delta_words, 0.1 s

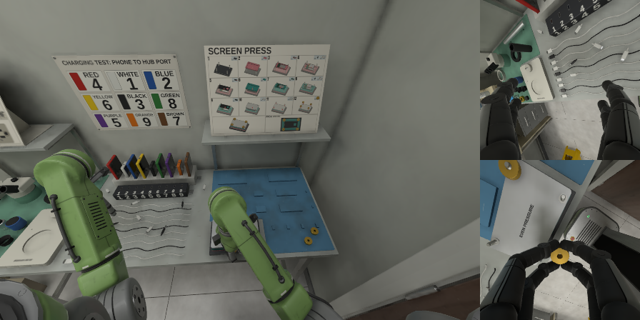R -24 611 236, 2 100 1, 52 0 -85, 0, tips 19 -8 144, 18 8 144, -18 8 144, -18 -8 145. L -489 493 320, -46 86 21, 81 50 -29, 126, tips 18 74 147, 18 -74 146, -18 -74 146, -18 74 147. Base. Camera 716, 0 67 74, 100 0 0

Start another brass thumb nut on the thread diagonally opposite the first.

R left 31 up 1 away 1 ccw 19 tipleft 1t500505498i500492496m500491496r500511495 L right 0 tipaway 0t500500500i500500500m500500500r500500500 B500500500
